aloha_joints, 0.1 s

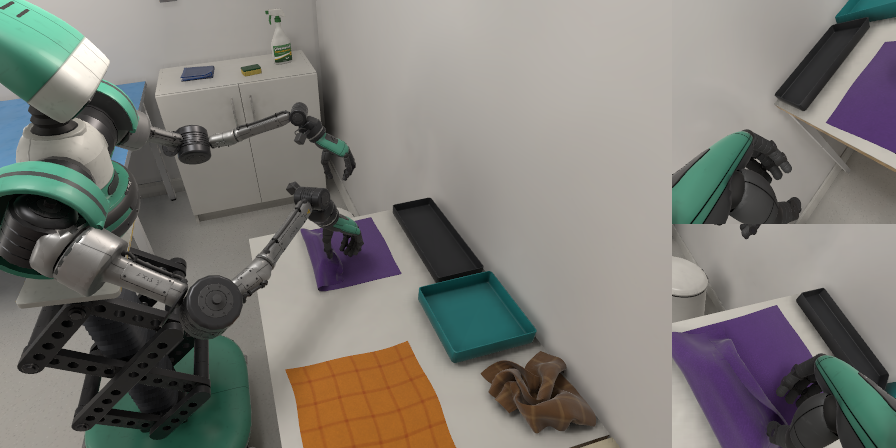R joints 59 23 -60 85 43 -73 26, 562 -33 48, -16 -7 -99, 89 42 -17, 30, tips 15 25 125, 21 70 125, 4 69 126, -12 70 122, -28 71 109. L joints 47 32 -23 79 45 -70 -7, 638 257 90, 0 0 -100, -94 34 0, 30, tips 15 -25 124, 21 -69 125, 4 -69 125, -12 -69 121, -28 -72 109. Torso joints 237. Base. Camera 403 -846 802, 15 77 -63, 97 -24 -5
[0.813, 0.551, -0.401, 1.377, 0.779, -1.221, -0.115, 0.31, 0.015, -0.025, 0.124, 0.021, -0.069, 0.125, 0.004, -0.069, 0.125, -0.012, -0.069, 0.121, -0.028, -0.072, 0.109, 1.038, 0.401, -1.052, 1.476, 0.742, -1.267, 0.450, 0.31, 0.015, 0.025, 0.125, 0.021, 0.070, 0.125, 0.004, 0.069, 0.126, -0.012, 0.070, 0.122, -0.028, 0.071, 0.109, 0.237, 0.000, 0.000, 0.000]

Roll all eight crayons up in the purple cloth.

[0.812, 0.551, -0.402, 1.378, 0.777, -1.221, -0.114, 0.31, 0.015, -0.025, 0.124, 0.021, -0.069, 0.125, 0.004, -0.069, 0.125, -0.012, -0.069, 0.121, -0.028, -0.071, 0.109, 1.042, 0.386, -1.054, 1.441, 0.740, -1.250, 0.436, 0.31, 0.015, 0.025, 0.125, 0.021, 0.070, 0.125, 0.004, 0.069, 0.126, -0.012, 0.070, 0.122, -0.028, 0.071, 0.109, 0.237, 0.000, 0.000, 0.000]
